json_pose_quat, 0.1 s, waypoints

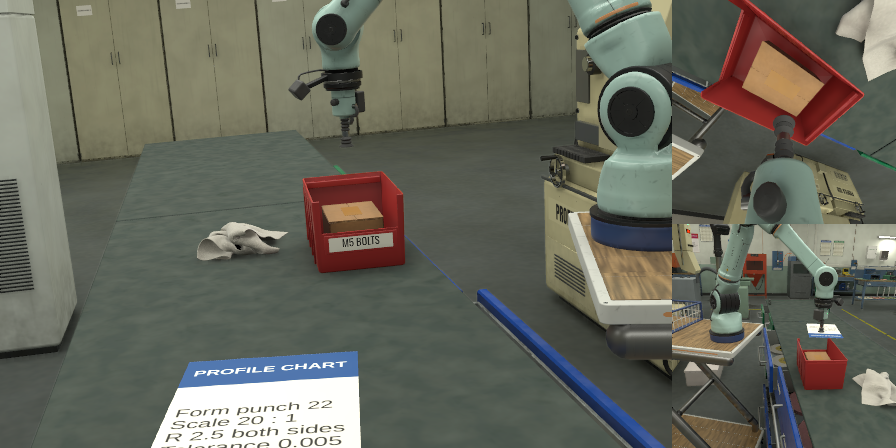R 731 -226 188, 0 0 -100, 89 -46 0, 40. Camera 475 1224 406, 19 -95 -23, -98 -17 -7
{"arm": {"position": [0.731, -0.226, 0.188], "rotation": [0.002, 0.854, 0.520, 0.001], "gripper": 0.040}}

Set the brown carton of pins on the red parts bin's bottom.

{"done": true}
